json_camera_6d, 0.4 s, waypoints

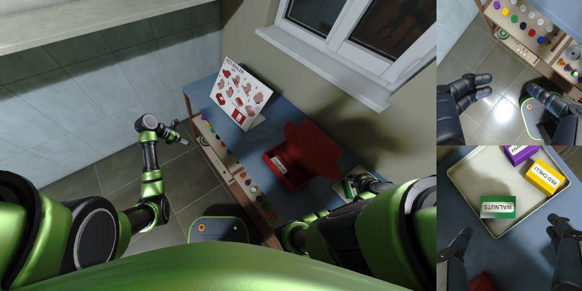R 659 217 740, 39 47 80, 0 86 -50, 125, tips 0 -71 145, 12 71 147, -12 71 147. L -212 -28 855, 10 15 98, 92 37 -15, 52, tips 0 36 133, 12 -34 134, -12 -34 134. Base. Camera 856, 0 -50 -87
{"right": {"position": [0.659, 0.217, 0.740], "rotation": [0.922, -0.194, -0.335, -0.001, 0.864, -0.504], "gripper": 0.125, "thumb": [0.000, -0.071, 0.145], "index": [0.012, 0.071, 0.147], "middle": [-0.012, 0.071, 0.147]}, "left": {"position": [-0.212, -0.028, 0.855], "rotation": [0.385, -0.917, 0.102, 0.918, 0.369, -0.146], "gripper": 0.052, "thumb": [0.000, 0.036, 0.133], "index": [0.012, -0.034, 0.134], "middle": [-0.012, -0.034, 0.134]}, "base": [0.000, 0.000, 0.000]}

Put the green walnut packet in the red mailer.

{"right": {"position": [0.699, 0.201, 0.763], "rotation": [0.910, -0.123, -0.396, -0.102, 0.859, -0.501], "gripper": 0.125, "thumb": [0.000, -0.071, 0.145], "index": [0.012, 0.071, 0.147], "middle": [-0.012, 0.071, 0.147]}, "left": {"position": [-0.212, -0.028, 0.855], "rotation": [0.385, -0.917, 0.102, 0.918, 0.369, -0.146], "gripper": 0.052, "thumb": [0.000, 0.035, 0.133], "index": [0.012, -0.035, 0.134], "middle": [-0.012, -0.034, 0.134]}, "base": [0.000, 0.000, 0.000]}
